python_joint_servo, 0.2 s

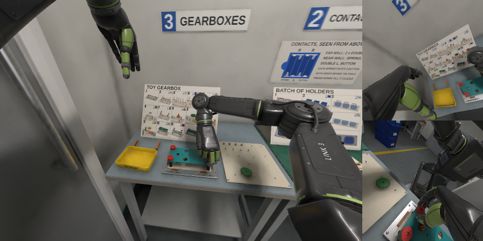R joints 110 52 -110 88 132 -109 -123, 390 -298 62, -2 -2 -100, -95 33 1, 17, tips 15 31 124, 24 62 125, 7 64 125, -10 43 56, -22 42 51. L joints 128 -7 -71 38 86 -95 30, 515 -80 388, -1 0 -100, -94 33 1, 96, tips 15 12 123, 21 -106 124, 4 -106 125, -13 -107 122, -28 -104 102. Torso joints 260. Base. Camera 104 -41 446, 79 -37 -50, -42 -91 0
right.servo_j([1.915, 0.906, -1.927, 1.535, 2.305, -1.905, -2.146])
right.gripper.move(0.017)
right.move_thumb(0.015, 0.031, 0.124)
right.move_index(0.024, 0.062, 0.125)
right.move_middle(0.007, 0.064, 0.125)
right.move_ring(-0.010, 0.043, 0.056)
right.move_little(-0.022, 0.042, 0.051)
left.servo_j([2.237, -0.131, -1.247, 0.671, 1.494, -1.664, 0.530])
left.gripper.move(0.096)
left.move_thumb(0.015, 0.012, 0.123)
left.move_index(0.021, -0.106, 0.124)
left.move_middle(0.004, -0.106, 0.125)
left.move_ring(-0.013, -0.107, 0.122)
left.move_little(-0.028, -0.104, 0.102)
torso.move(0.260)
base.move(0.000, 0.000, 0.000)

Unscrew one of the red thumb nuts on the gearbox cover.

right.servo_j([1.921, 0.958, -1.932, 1.543, 2.353, -1.819, -1.986])
right.gripper.move(0.015)
right.move_index(0.024, 0.063, 0.125)
right.move_ring(-0.011, 0.043, 0.056)
right.move_little(-0.021, 0.041, 0.051)
left.servo_j([2.235, -0.128, -1.247, 0.677, 1.494, -1.663, 0.533])
